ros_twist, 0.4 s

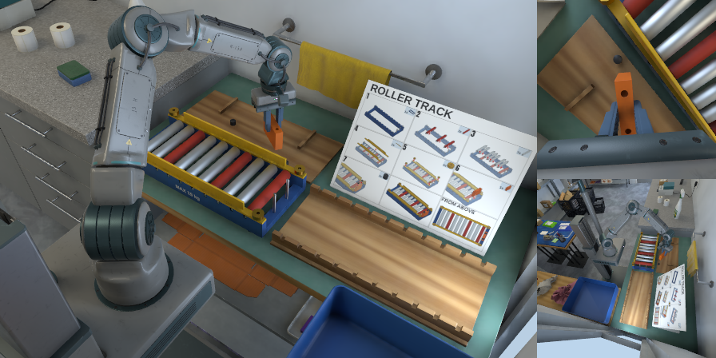R 620 19 106, 1 0 -100, -81 58 -1, 21. Base. Camera -247 -539 912, 59 39 -70, 56 -83 1

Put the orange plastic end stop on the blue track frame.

twist: {linear: {x: -0.124, y: -0.099, z: 0.109}, angular: {x: 0.00, y: 0.00, z: 1.80}}
gripper: {position: 0.000}
cmd_vel: {linear: {x: 0.000, y: 0.000}, angular: {z: 0.000}}
